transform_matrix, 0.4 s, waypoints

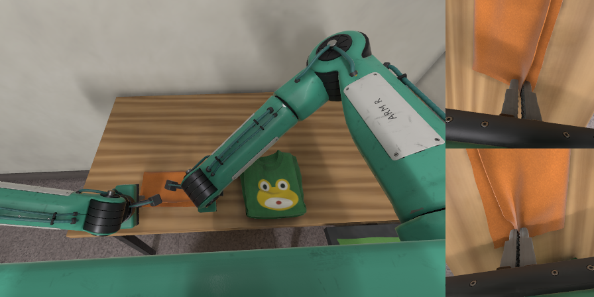R 407 23 784, 34 -6 -94, 94 1 34, 2. L 396 244 782, 49 0 -87, -87 0 -49, 6. Base. Head -3 54. Camera 127 -2 1422, 58 -3 -81, -5 -100 0
right matrix: 0.014 0.942 0.336 0.407 0.998 0.007 -0.060 0.023 -0.059 0.336 -0.940 0.784; gripper: 0.002
left matrix: -0.003 -0.870 0.493 0.396 -1.000 0.002 -0.003 0.244 0.002 -0.493 -0.870 0.782; gripper: 0.006
base: 0.000 0.000 0.000
head: -0.050 0.947

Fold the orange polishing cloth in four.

right matrix: 0.014 0.939 0.343 0.401 0.998 0.007 -0.062 0.023 -0.060 0.343 -0.937 0.787; gripper: 0.018
left matrix: -0.003 -0.869 0.495 0.394 -1.000 0.001 -0.005 0.243 0.003 -0.495 -0.869 0.783; gripper: 0.015
